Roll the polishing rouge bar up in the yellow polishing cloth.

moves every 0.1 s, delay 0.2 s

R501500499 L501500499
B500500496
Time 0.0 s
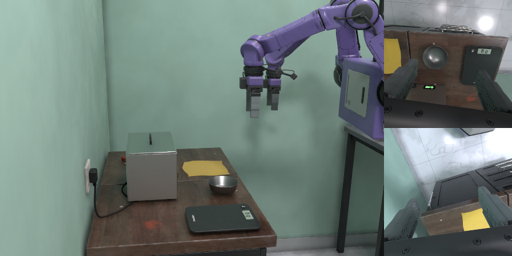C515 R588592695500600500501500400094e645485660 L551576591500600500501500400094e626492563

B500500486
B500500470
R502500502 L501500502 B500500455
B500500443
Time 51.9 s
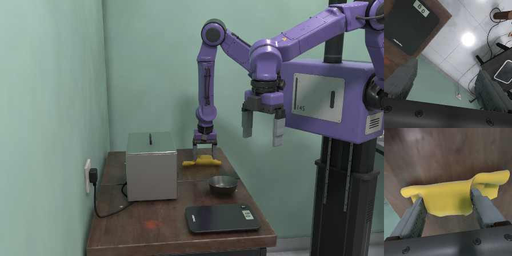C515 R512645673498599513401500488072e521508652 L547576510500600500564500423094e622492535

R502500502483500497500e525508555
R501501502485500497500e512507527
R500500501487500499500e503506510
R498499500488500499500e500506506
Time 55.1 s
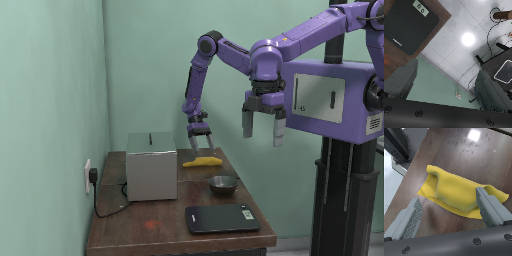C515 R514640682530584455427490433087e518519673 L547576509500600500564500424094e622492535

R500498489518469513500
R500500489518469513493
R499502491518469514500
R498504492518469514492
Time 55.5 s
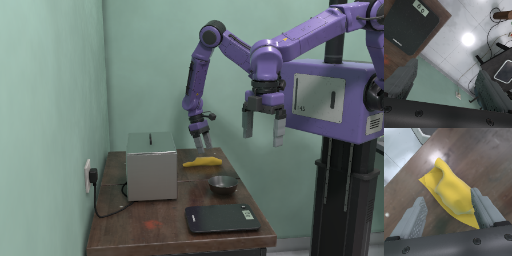C515 R514638679526596487459499409072e520510656 L547576509500600500564500424094e622492535

R497506495518469514500
R496506498517471513500
R496504500512480509500
hold
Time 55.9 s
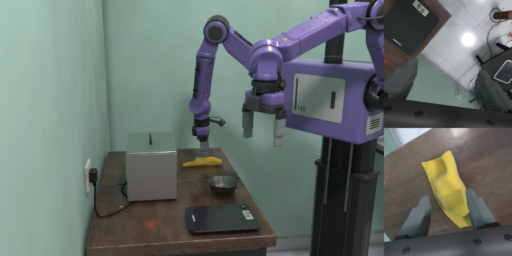C515 R513639676509598516495516401057e522506644 L547576509500600500564500424094e622492535

hold
hold
R500509502495500500504
R500517504491500499505
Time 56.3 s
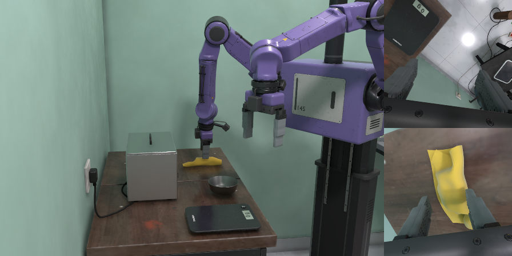C515 R512641676497596526511527404057e522507640 L547576509500600500564500424094e622492535

R500523504491500499500
R500522503494500499500
R500515501
R500507500499500500486
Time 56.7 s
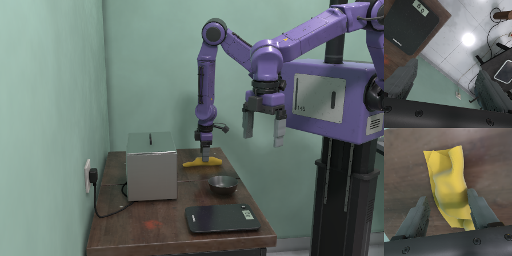C515 R512645676498598519512519402062e520509651 L547576509500600500564500424094e622492535

R500501500500500501500
R500500501501500501481
R501501501
R500502500
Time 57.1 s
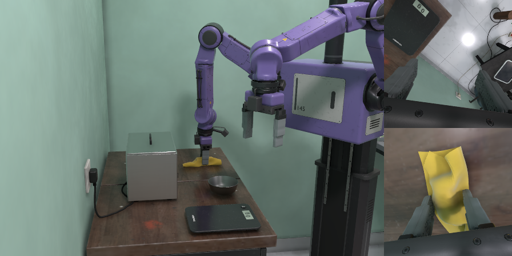C515 R512649677498599517512517402048e518512655 L547576509500600500564500424094e622492535

hold
hold
hold
R500500501500500500490
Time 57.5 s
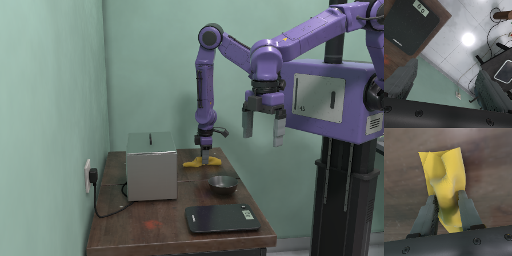C515 R512650677498598517511518402034e518513655 L547576509500600500564500424094e622492535

R500500501500500500490
R500500500500500500491
hold
R500500500
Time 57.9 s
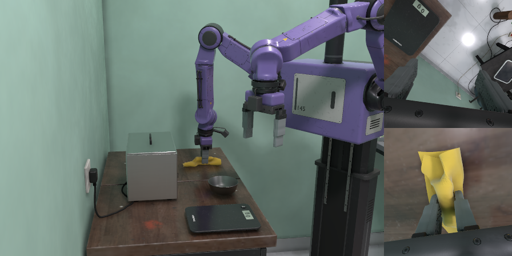C515 R512650677498598517511518402024e518513655 L547576509500600500564500424094e622492535

hold
hold
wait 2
R500500501492500499500
R500499502483500498500
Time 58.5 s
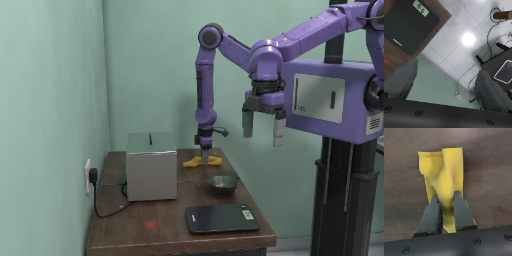C515 R512649677498598517511518402022e518512655 L547576509500600500564500424094e622492535

R500499503477500497500
R501499504476500497500
R501499504476500497500
R501499503476500497500e523513549
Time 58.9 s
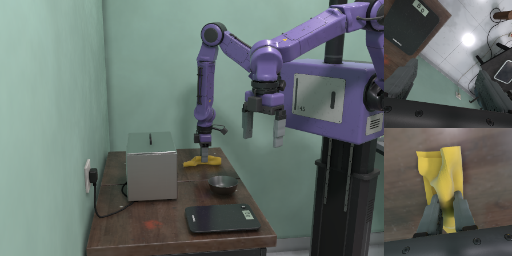C515 R512649678500600502511502401022e523511670 L547576509500600500564500424094e622492535

R501499502476500497500e512516532
R500499503476500498500
R499500504475500498500e497522515
R499500504475500498500e493526512
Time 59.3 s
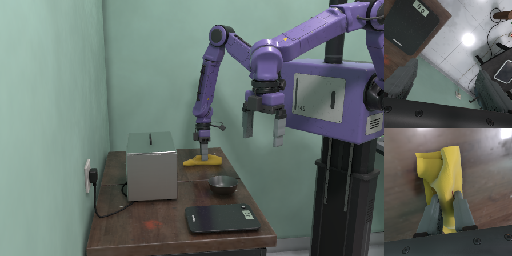C515 R513649679504596472511472405022e531515689 L547576509500600500564500424094e622492535

R499500504476500497500e490530510
R500500504478500498510e490530508
R500501506490500499500e490516499
R499501508503500501500e490498487
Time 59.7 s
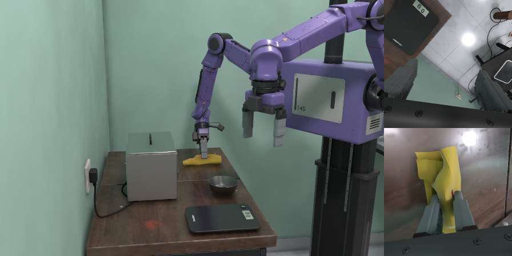C515 R512649680506583445510444418022e529523693 L547576509500600500564500424094e622492535

R499501509513500501497e489487478
R499501509517500502500e489484474
R499501510517500502500e491484476
R499501511516500502512
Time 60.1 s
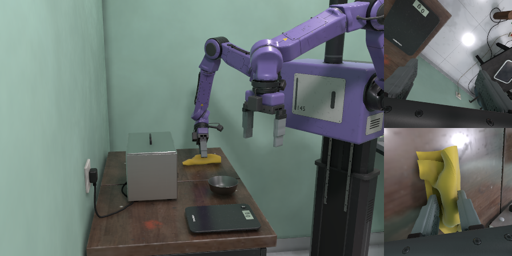C515 R512649683506581442510441420032e525526691 L547576509500600500564500424094e622493535

R500501511514500501500
R500502510512500501504
R499499506
R499496502504500500500
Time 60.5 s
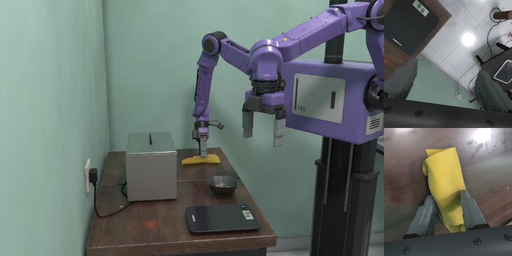C515 R511649687504591459511458410040e523521684 L547576509500600500564500424094e622492535

hold
hold
hold
R501489500505500501500
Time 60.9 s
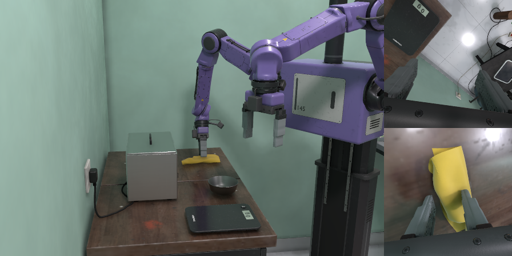C515 R511648688504594465511465407044e523518681 L547576509500600500564500424094e622492535

R503477500510500501515
R507466498514500502500
R510462496514500502521
R513461495514500502500
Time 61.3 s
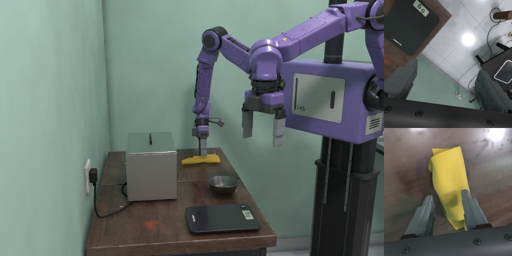C515 R511645688503595470511470405055e523514677 L547576509500600500564500424094e622492535

R514462494514500501518
R515465494514500501500
R514469493513500501500
R510480495509500501500
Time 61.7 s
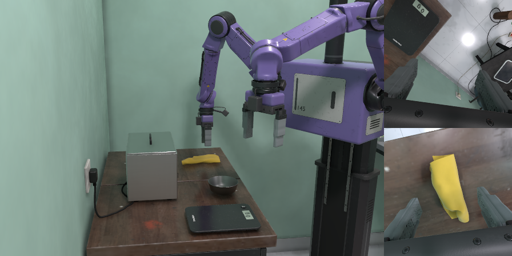C515 R515631687501599487511487401094e530500663 L547576509500600500564500424094e622492535

R505490498
hold
R499500501500500499500
hold
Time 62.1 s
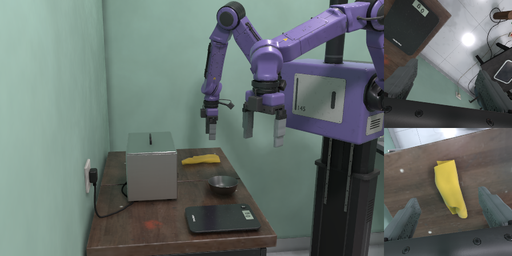C515 R519623685499600500511500401094e536493651 L547576509500600500564500424094e622492535

hold
R501500499
hold
hold
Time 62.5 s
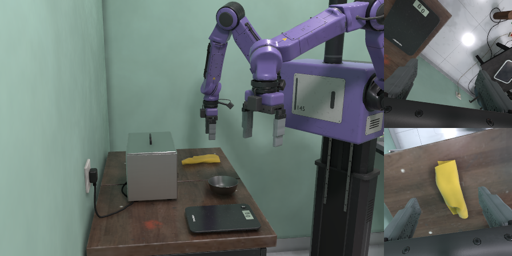C515 R519623685500600500511500401094e536494650 L547576509500600500564500424094e622492535

hold
hold
hold
hold
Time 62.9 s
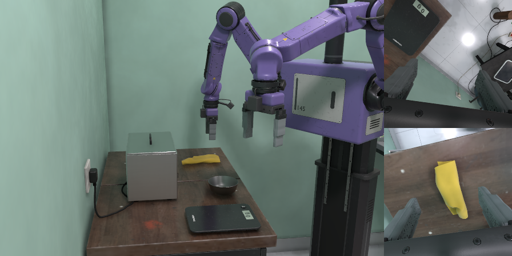C515 R519623685500600500511500401094e536494650 L547576509500600500564500424094e622492535

hold
hold
hold
hold
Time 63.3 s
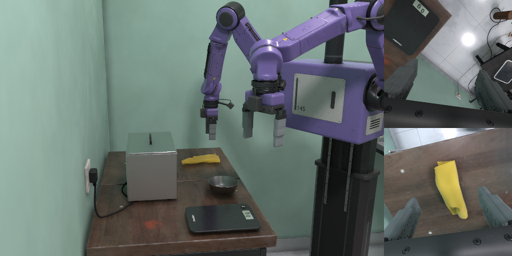C515 R519623685500600500511500401094e536494650 L547576509500600500564500424094e622492535

hold
hold
hold
hold
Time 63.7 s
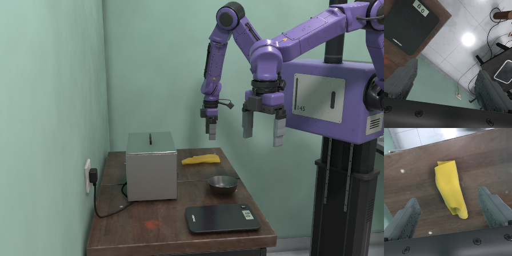C515 R519623685500600500511500401094e536494650 L547576509500600500564500424094e622492535

done
